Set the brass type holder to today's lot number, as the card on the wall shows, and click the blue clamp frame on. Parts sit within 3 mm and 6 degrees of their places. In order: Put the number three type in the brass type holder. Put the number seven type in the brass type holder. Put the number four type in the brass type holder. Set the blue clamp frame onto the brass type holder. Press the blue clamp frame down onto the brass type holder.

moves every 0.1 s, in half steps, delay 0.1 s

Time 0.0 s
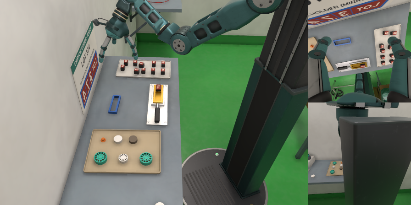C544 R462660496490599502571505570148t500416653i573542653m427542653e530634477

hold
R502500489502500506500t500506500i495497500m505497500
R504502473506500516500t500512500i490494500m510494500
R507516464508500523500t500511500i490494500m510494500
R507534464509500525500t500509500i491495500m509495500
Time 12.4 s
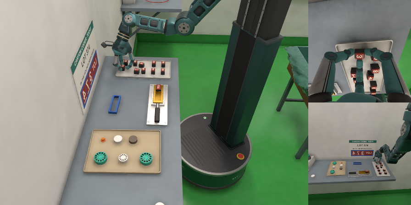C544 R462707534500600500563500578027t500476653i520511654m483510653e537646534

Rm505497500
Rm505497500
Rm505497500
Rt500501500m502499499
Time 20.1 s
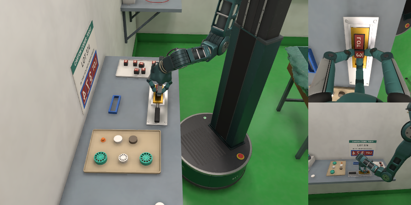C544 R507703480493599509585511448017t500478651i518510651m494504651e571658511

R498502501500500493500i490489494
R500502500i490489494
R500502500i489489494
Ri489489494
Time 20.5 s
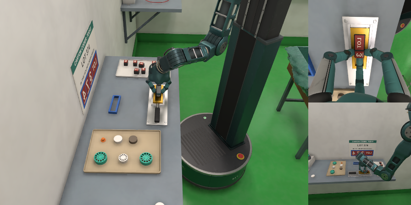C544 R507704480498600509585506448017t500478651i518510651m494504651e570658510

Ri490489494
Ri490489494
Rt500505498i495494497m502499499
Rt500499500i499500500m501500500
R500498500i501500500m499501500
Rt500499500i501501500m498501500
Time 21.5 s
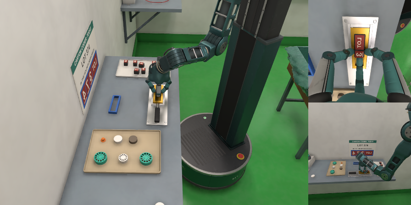C544 R507703480498600509585506448022t500475652i520512652m492505651e570658510

R492464513499496503500
R481460537501490509500m497502500
R468466564501484516500t500501500i499500500m491505501
R458476585503480522500t500502500m489506501
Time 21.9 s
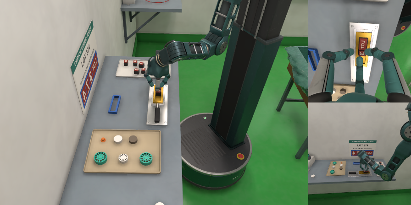C544 R504696484494599509587510452023t500475652i520512652m490506651e570658512

R452488597503478527500
R450496601503476527500t500501501
R448502599505476526500
R449506597507478524500
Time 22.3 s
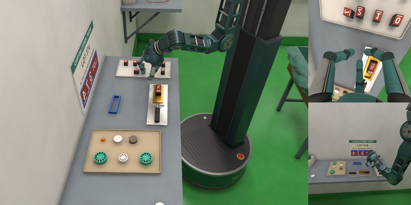C544 R494694504476597508591525466029t500477652i520511652m481511652e579660521

R454512586507482524500
R460516577506486520500
R467518563506488516500i501500501
R474518551503492512500
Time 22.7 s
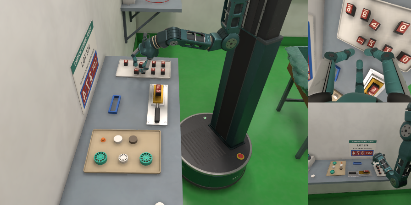C544 R484696521461592509589540479029t500477653i520511652m480511652e586660524

R482514534503494508500
R491508516
hold
hold
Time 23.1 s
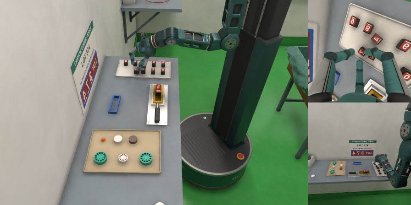C544 R481698527457590508588544483030t500477653i521512653m480511652e587660524

R491510501
R485522503
R485528503
R491528501
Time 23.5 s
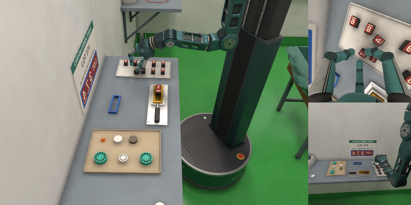C544 R479701527457590509588544483030t500477653i520512653m480511652e586660524

R496524501
R498518501
R500510500
hold
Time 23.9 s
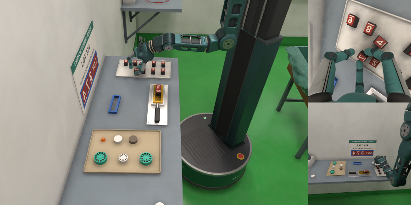C544 R478706527457590508588544483030t500477653i520512653m480511652e585660524

hold
hold
Rt500506500i495497500m504498501
hold
Rt500506500i495497500m504498500
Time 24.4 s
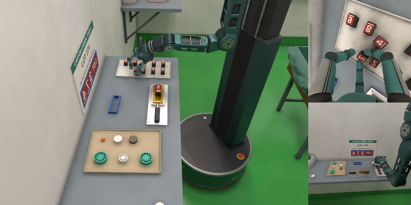C544 R478706527457590508588544483025t500480653i519511653m482511653e585660524

Rt500506499m503498499
Rt500506500i499499499m501499499
Rt500505500
Rt500505500
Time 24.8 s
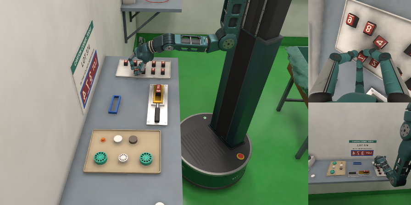C544 R478706527457590508588544483018t500487653i517510653m483510653e585660524

Rt500505499
Rt500504498i492496497m507496497
Rt500508495i486492493m514492493
Rt500511493i481489490m519490490
Ri482490490
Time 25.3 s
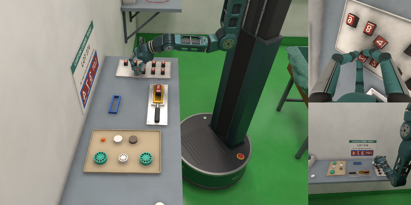C544 R478706527457590508588544483015t500490652i516509653m484509652e585660524

hold
Ri483491490
Ri483491490m517491490
Rt500509495i483491490m517491490
hold
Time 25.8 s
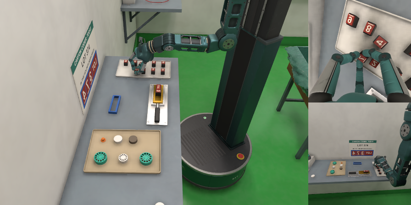C544 R478706527457590508588544483013t500491651i515509652m484509652e585660524

R500488500
R500468500
R489448502500504500500
R471436507499510498500i482491490m517491490
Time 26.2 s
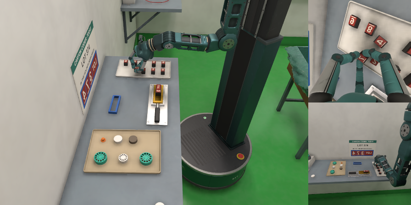C544 R478702527457590509588544482013t500491651i515509652m484509652e585660524

R451452513498516494500i482491490m517491490
R437492518498520494500i482492490m517491490
R443530516498518494500i482492490m517492490
R467550508499512498500i482492490m517492490
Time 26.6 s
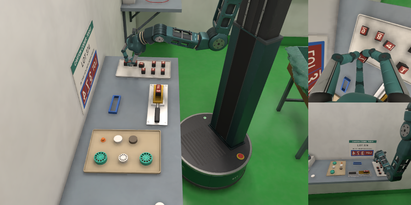C544 R468696530461591512587541472013t500491651i515509652m484509652e573660523

R491550504i482492490m518492490
R502542499i482492490m518492491
R504526499500500500500i482492490m518492491
R502512499i482492490m518492491
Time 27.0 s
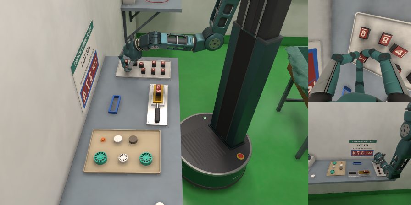C544 R466705531462592513586540469013t500491651i515509652m484509652e569659522

Ri482492490m518492490
Ri482492490m518492490
Ri482492490m518492490
Rt500504498i491496496m509496496
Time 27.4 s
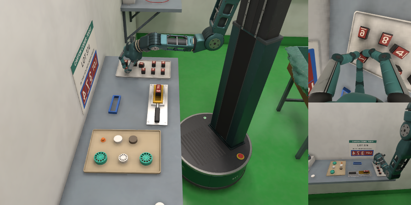C544 R466706531462592513586540469013t500491651i515509652m484509652e569659522

R500498500t500501500i499500500m500500501
Rt500499500i501500500m499500500
R498498501t500498500i501501500m499501500
Rt500498499i501501499m499501499
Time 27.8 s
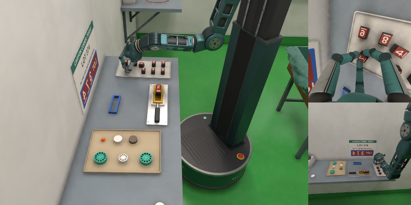C544 R466706531462592513586540469017t500490652i517510653m482510653e569659522

R500498500t500497499i502501499m498501499
R502490499t500488501i507504500m492504500
R502474499t500486501i507504500
R500468500492504498500t500489501i505503500m495503500
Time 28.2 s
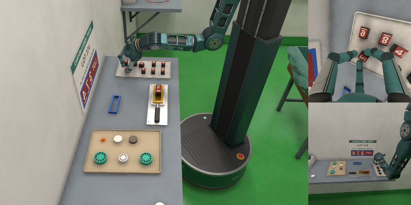C544 R466704531462592513586540468028t500482652i521512652m478513652e569659522

R499470503479512494500i501500500m499500500
R499478506469518489500m502499500
R499484506463518488500t500499500
R501488504465518487500
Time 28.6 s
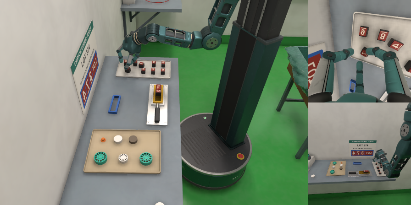C544 R466699531467594502584530456037t500475652i523514652m476514652e566658523

R501488504466520489500
R502490503467520486500
R503494505467520483500
R503498505467518483500
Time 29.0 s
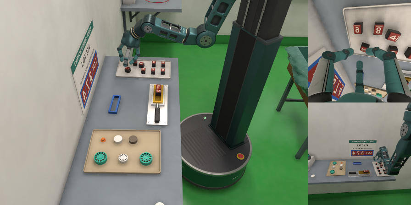C544 R467697531475595482579510439036t500474652i523513652m477513652e560657525

R503502505469518482500
R503506505469518482500
R503510505472516483500
R503508505479512487500
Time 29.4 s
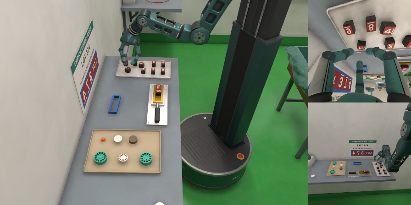C544 R468697531483592464570486430036t500474652i523513652m477513652e554655528

hold
hold
hold
R498512489
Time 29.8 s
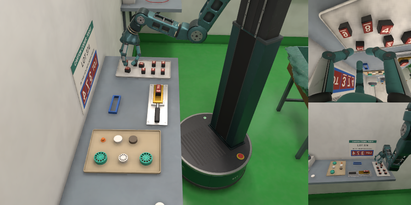C544 R468698532485590459567478429036t500474652i523513652m477513652e552654530

R496522483
R496530483
R496528491500502500500
R499526496
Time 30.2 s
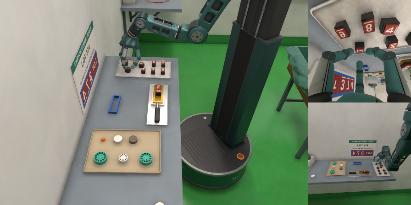C544 R467703529485590459567478429036t500474652i523513652m477513652e552654529

R502520499
hold
hold
hold
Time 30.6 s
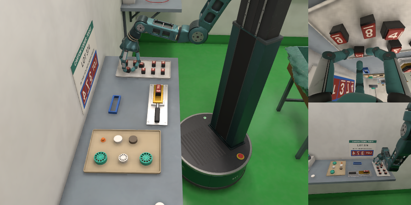C544 R467706529485590459566478428036t500474652i523513652m477513652e553654529

Rt500502500i498499500m502499500
Rt500504500i496498500m504498500
Rm504498500
Rt500504500i496498500m504498500
Rt500499500i501500500m504498500
Rm504498500
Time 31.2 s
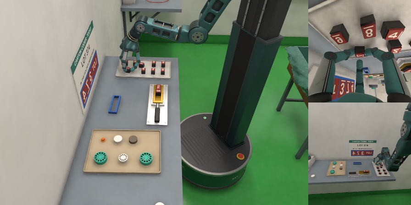C544 R467706529485590459566478428029t500477652i521512653m481511652e553654529

Rm504498500
Rm504497500
Rm504497500
Rm504497500
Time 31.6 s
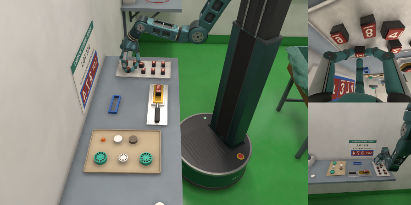C544 R467706529485590459566478428028t500476652i522512653m485509653e553654529

Rm505497500
Rm505497500
Rm505497500
Rm505497500
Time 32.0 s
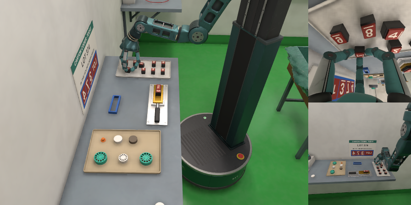C544 R467706529485590459566478428024t500476652i522512653m491505653e553654529

Rt500502500i497498499m503498498
Rt500506498i492495497m507496495
hold
Rt500505498i492496497m506497496
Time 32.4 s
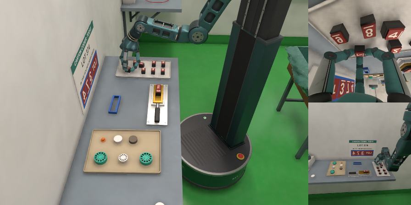C544 R467706529485590459566478428018t500477652i520512652m495503652e553654529

Rt500506498i491495496m507496496
Rt500508497i490494495m508495495
Ri489494495
R500498500
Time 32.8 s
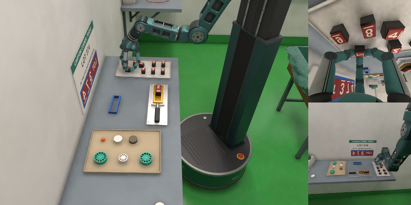C544 R467706529485590459566478428016t500478652i519511652m496503651e553654529

R500480500
R502460496t500508496i489493494m509495494
R513446479503496501500t500509496i488493494
R529448457503492501500
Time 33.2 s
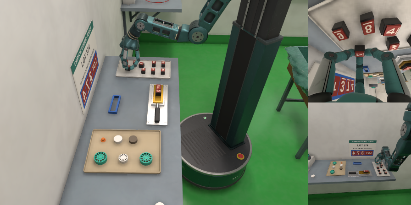C544 R467702529485590459566478428016t500478652i519511652m496502651e553654529

R547460433504490502500t500510496i487492494m509494494
R560474417504488502500t500511496i485492493m511494493
R566484408507486503500t500511495
R565490406507486503500
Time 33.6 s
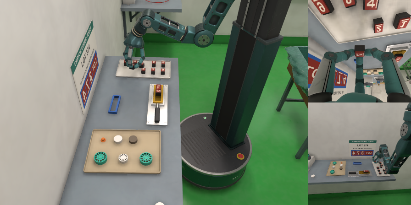C544 R476694517486591461571482432015t500478651i519511651m496502650e560657525

R565496406504486502500
R563498407504486502500
R564502409504486502500
R564504409504486502500
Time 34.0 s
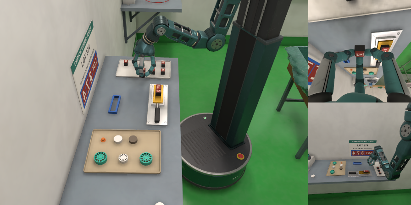C544 R489692498487592464578486438015t500479651i519511651m496502650e571659521

R560508414504486502500
R554510423504488502500
R544516437503490501500
R534520451503492501500
